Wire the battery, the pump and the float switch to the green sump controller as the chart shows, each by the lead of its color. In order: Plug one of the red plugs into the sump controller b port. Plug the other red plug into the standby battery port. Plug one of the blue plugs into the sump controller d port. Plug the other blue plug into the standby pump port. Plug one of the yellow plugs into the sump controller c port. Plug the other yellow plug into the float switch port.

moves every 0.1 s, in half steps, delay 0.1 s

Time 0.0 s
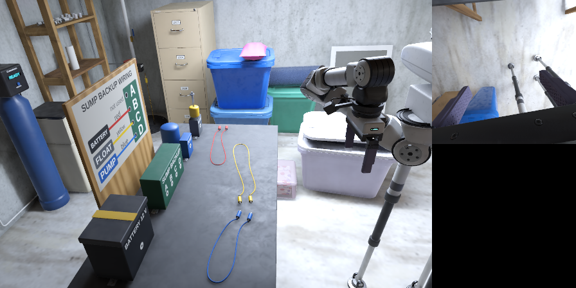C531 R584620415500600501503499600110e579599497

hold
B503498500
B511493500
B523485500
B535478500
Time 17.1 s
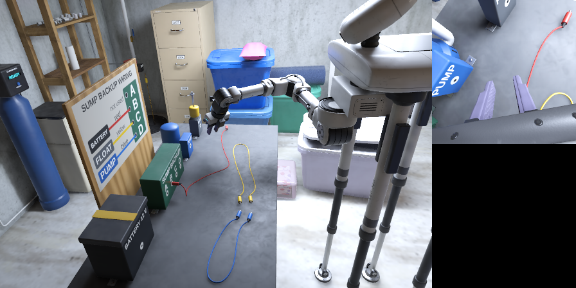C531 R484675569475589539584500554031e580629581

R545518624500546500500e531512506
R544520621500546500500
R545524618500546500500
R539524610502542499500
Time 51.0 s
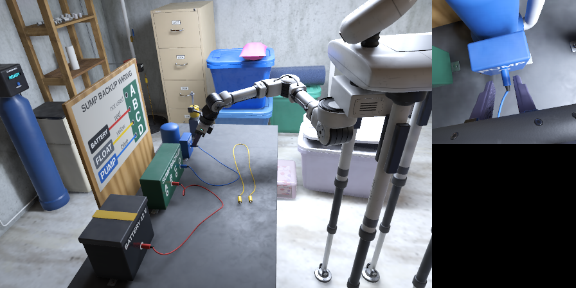C531 R462680554454588508518500598031e575627580

R562446436504468529500
R562464427502462534500
R560474426499462533500
R555476430497470528500
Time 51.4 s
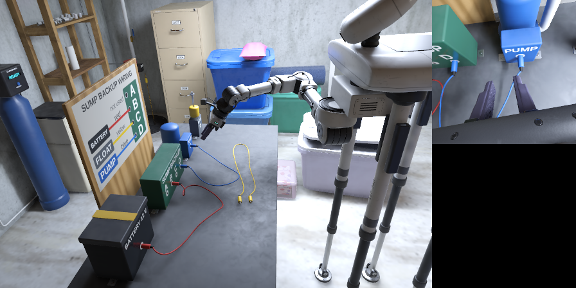C531 R474668543439579500500500600031e591627583

R545476443497480519500
R531480460500490509500
R517488479
R508494492500498500500
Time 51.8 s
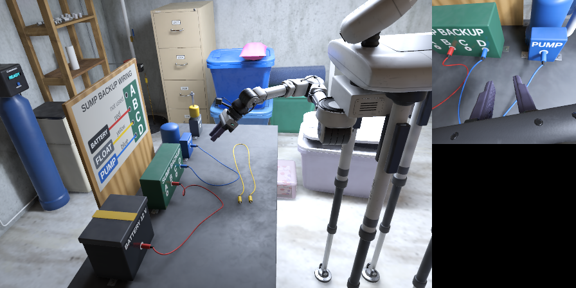C531 R483664531429570489484500599031e603632583

hold
hold
hold
hold
R500502496497500499500
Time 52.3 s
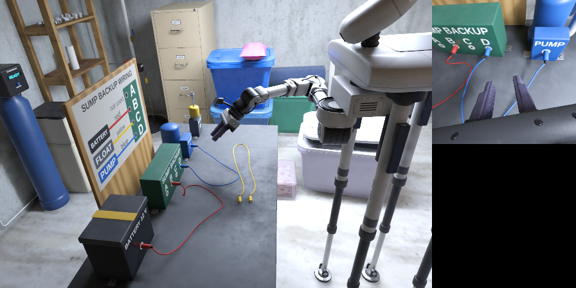C531 R484663530430570488483500599031e603632583

R501502487492500497500
R501504478486500497500e496500500
R503504466481500495500e494500501
R505504456475500493500e491496500
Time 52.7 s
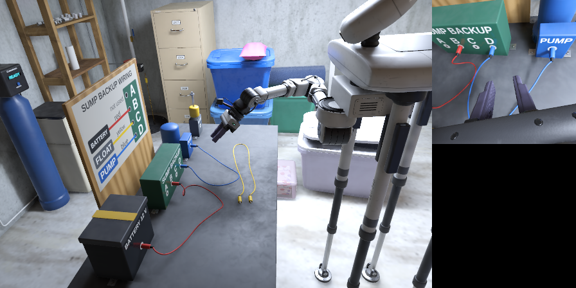C531 R484664527431570483484507598031e603632583

R506502447469500489500e487498501
R507500440462500488500e487494499
R510498432457502486500e484494498
R511494425453502483500e486498502
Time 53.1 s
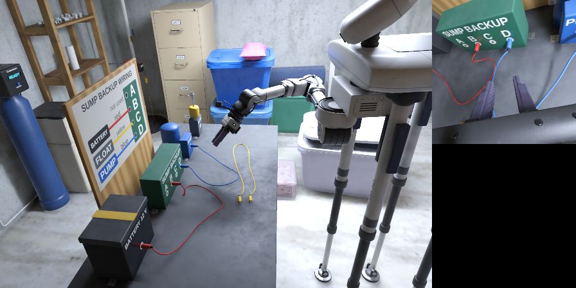C531 R486664517436570468486530594031e600632583

R513488420447504479500e480498500
R514482416442506477500e480498500
R515476413440508472500e478496501
R513470414436510469500e476496500
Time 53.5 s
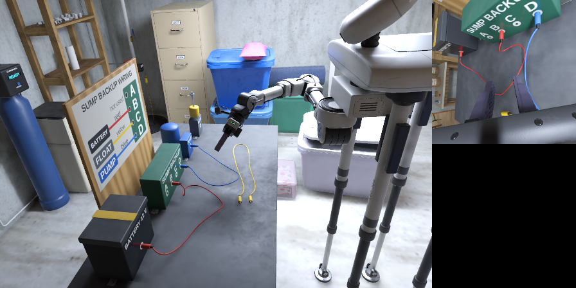C531 R489661501444563446496563577031e597630583

R512462416432512464500e475492498
R509456420430514459500e476494500
R505450426428516455500e470496496
R497444434428520449500e471496497
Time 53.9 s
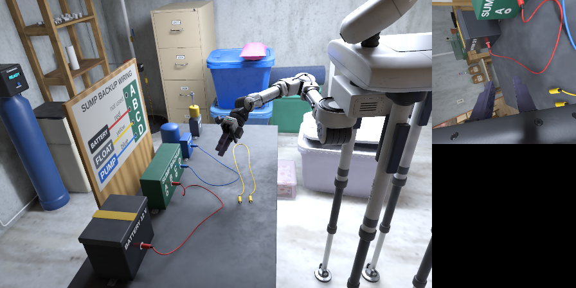C531 R491653484453547425523588541031e592628583

R491444443426522445500e470496496
R483444451426524440500e470492496
R476450460426524436500e467496495
R469454468427526431500e467496495
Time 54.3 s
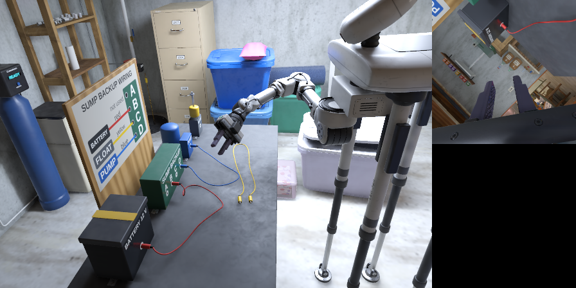C531 R489642473454525415561579490031e586627582

R460464478429528426500e467498495
R455476487432530423500e468492492
R451490493433532420500
R451506497436534419500
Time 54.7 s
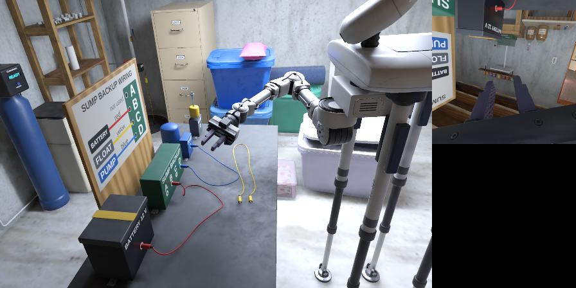C531 R480636469445511417582525449031e579625580

R451522502439536415500
R454536505443536414500e466488486
R461550506445536413500
R471566504449536413500
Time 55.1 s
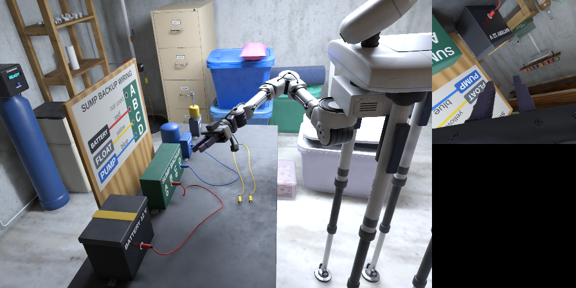C531 R471641469433515428560455434031e573623578

R482576503456538412500e468490486
R494582502460538413500e470490487
R507584501465538415500e473490488
R520584500469538418500e475488487
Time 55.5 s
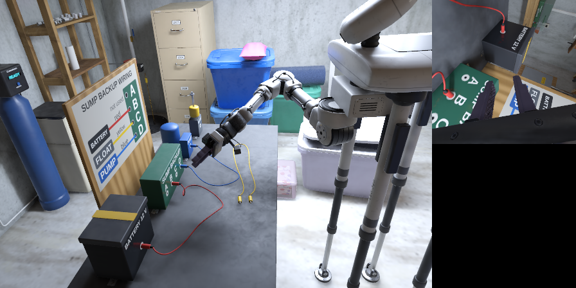C531 R468656470431538439503416446031e566622576

R532582497474536420500e475488487
R540576498477534423500
R549568496482532427500
R558558497488530431500
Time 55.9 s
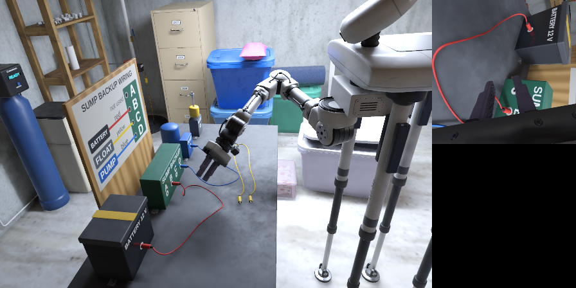C531 R475672470444563446446423467031e562620573

R563548495491528434500
R566538496493526440500
R564530496495522443500
R564522496497518449500
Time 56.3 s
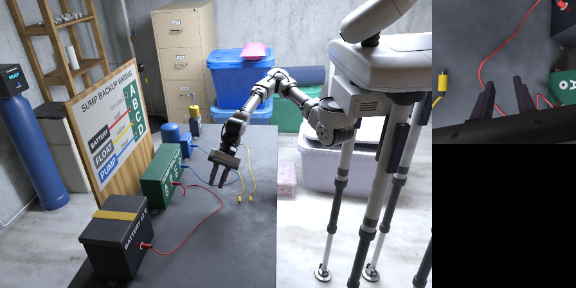C531 R487681469465580451413453485031e559618571

R561514495497514453500
R559510496500512459500
R553504497499510463500e496494495
R546500495500508470500
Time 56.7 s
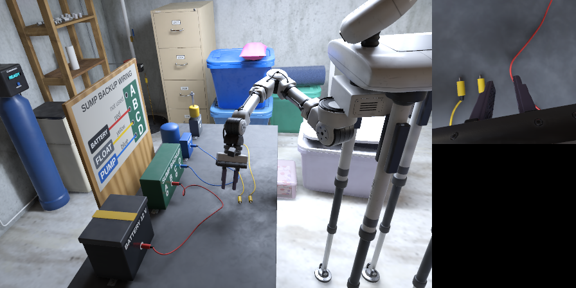C531 R500684469486587453402482495031e557618571

R538498497500506476500
R532500497500506480500
R522500499500504485500
R513500499500502491500
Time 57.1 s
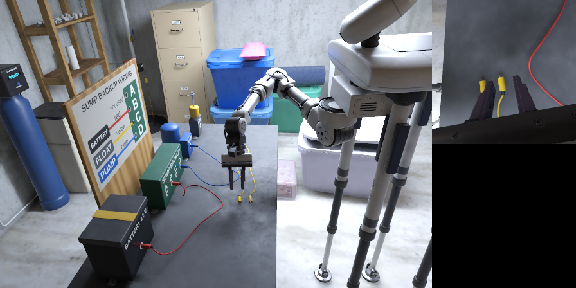C531 R507684468498589454400498499031e557617570

R506498499500500496500
hold
hold
hold
R500508500
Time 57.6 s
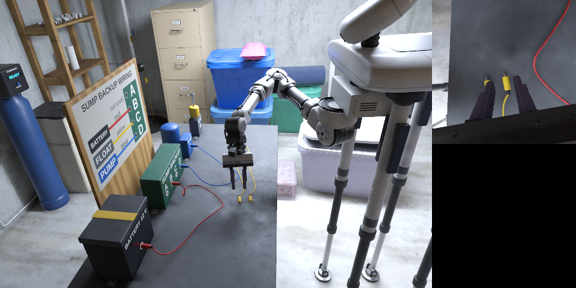C531 R508683468501589454400501500031e557617570

R500518500
R500530500e495504498
R500536500
R502538499
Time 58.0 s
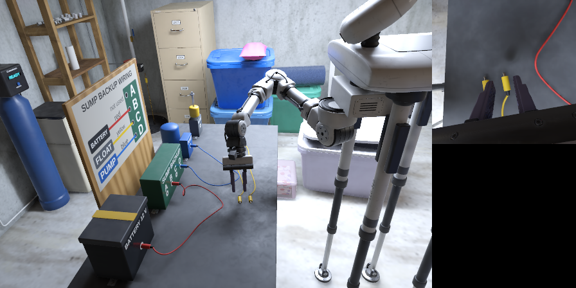C531 R508688468501589454400501500031e556618570

R502538499
R500536500
R499530498
R500520500
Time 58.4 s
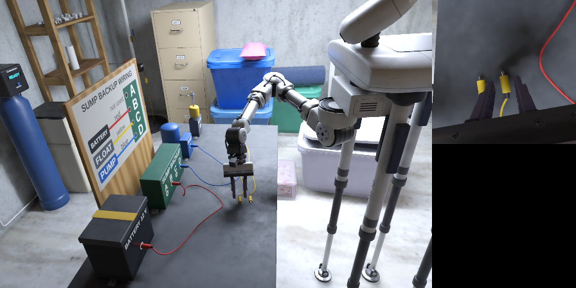C531 R508695468501589454400501500031e555621570

R500512500
Re499492498
hold
R500500500
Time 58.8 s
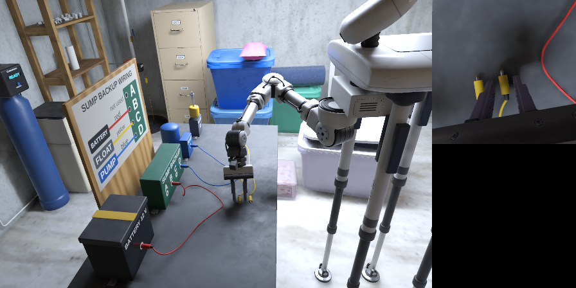C531 R508697468501589454400501500031e554622570

R500502500500500500470
hold
R500500500
hold
hold
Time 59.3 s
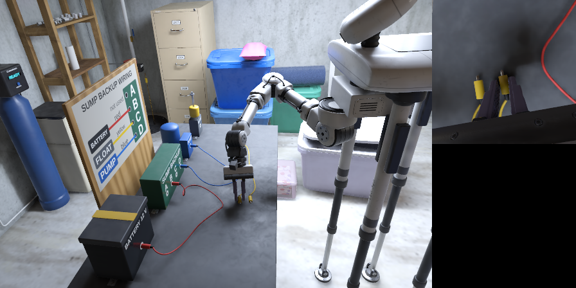C531 R508697468501589454400501500014e554622570

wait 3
R498488501
R497472503500502500500
R485446511500504500500
R472430521500512500500e520470502
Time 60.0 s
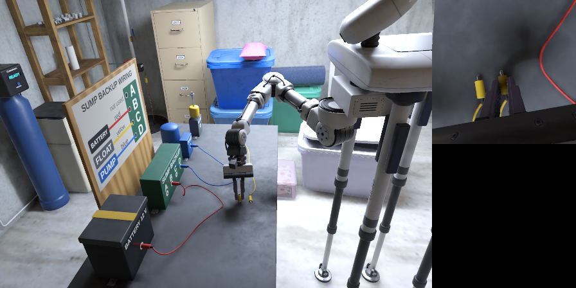C531 R508695468501589454400501500013e554621570

R453432533500530500500e529456501
R443450540500552500500e532464504
R438470542500566500500e527482506
R439482541500570500500e519498509
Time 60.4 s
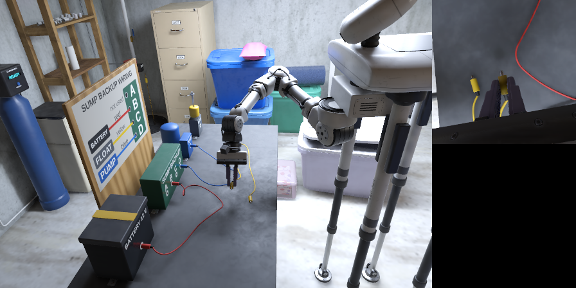C531 R500683474492589455402501520013e560614571

R443490540500572500500e512502508
R446496536500572500500e501502502
R445500535501574502500e491506500
R443502535501574502500e480496489
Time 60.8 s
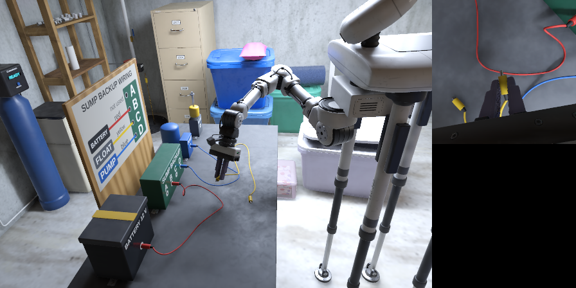C531 R488680482472589464423501563013e562614572

R443504535500572500500e472500486
R443506535500572500500e464504483
R441510534500572500500
R440512533500570500500
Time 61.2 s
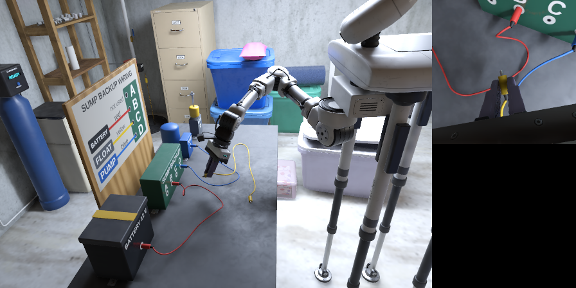C531 R477681489458589483462500593013e557615569

R440514533500562500500
R445516528501552502500e453496468
R449516522501540502500e459500472
R455516517500528500500e466504476
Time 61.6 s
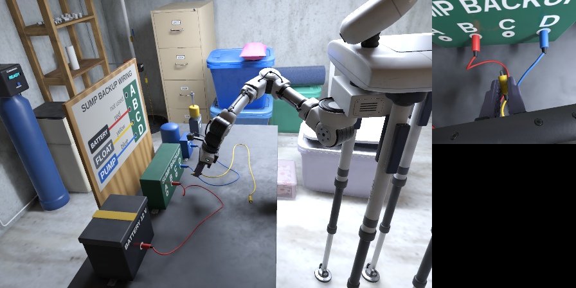C531 R465683495454589503505499600013e547614563

R464516513500516500500
R475510508500508500500
R488506503
hold
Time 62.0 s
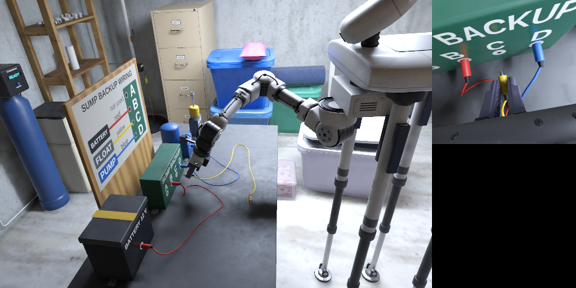C531 R458686498455589510519499598013e542616559

R500500500
hold
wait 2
R494500502
R487500506
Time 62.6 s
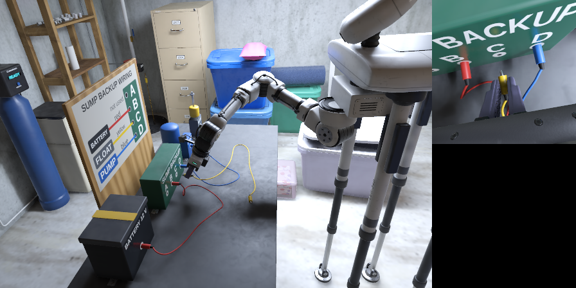C531 R457686498455589510519499598013e541616559

R482500508
R479500507
R480500504
R481502502
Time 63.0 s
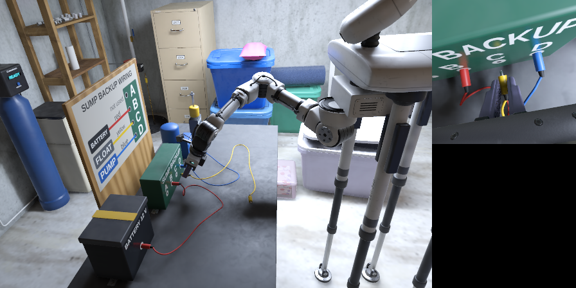C531 R454686499455589510519499598013e541617559

R484500503
R486500504
R488500503
R486500502e495496493
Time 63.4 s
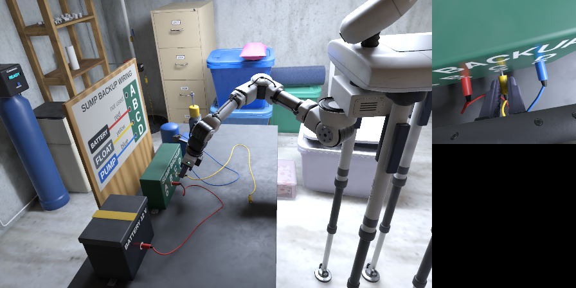C531 R451686499455589510519499598013e539618558

R482500503
R478500505
R476500504
R474500505
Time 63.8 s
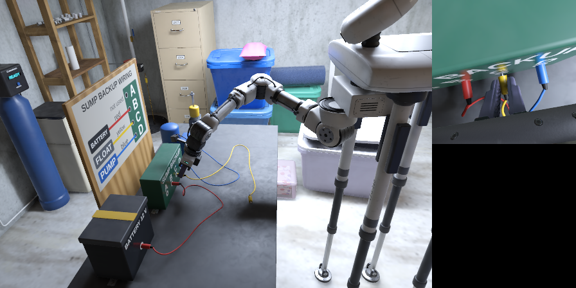C531 R450686500456589510519499598013e538618557

hold
hold
R490502502
R500502500
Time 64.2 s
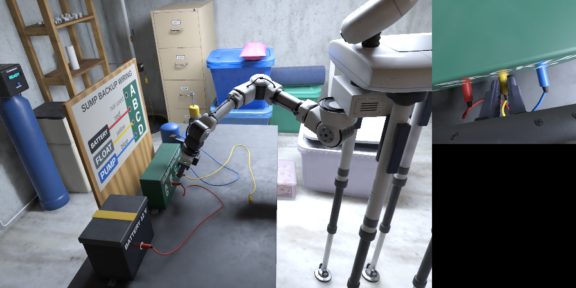C531 R449686500457590510519499598013e537618556

R502500499
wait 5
R502500499
hold
hold
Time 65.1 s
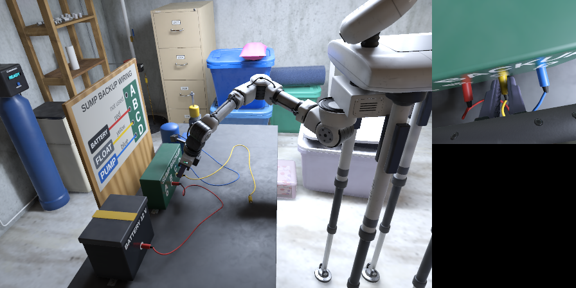C531 R449686500455589510519499598013e538618557

R502500499500500500511
hold
hold
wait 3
R502494499500500500506
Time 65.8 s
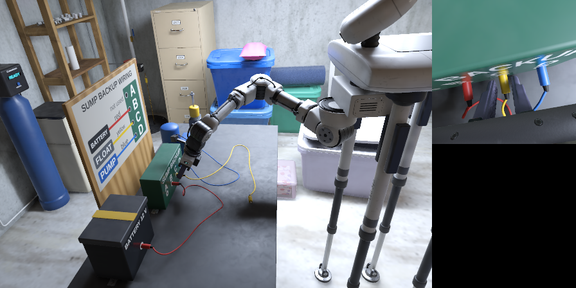C531 R449686500455589510519499598024e538618557

R508482499
R521466493
R538448488
R561442476500490500500e531486521
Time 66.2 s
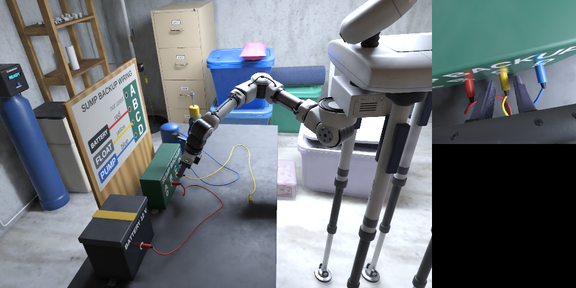C531 R451683499455589510519499598030e540616558

R583446466500476500500e546496537
R595464459500460500500e552502541
R595480457500448500500e557502541
R588492457499440498500e554512540
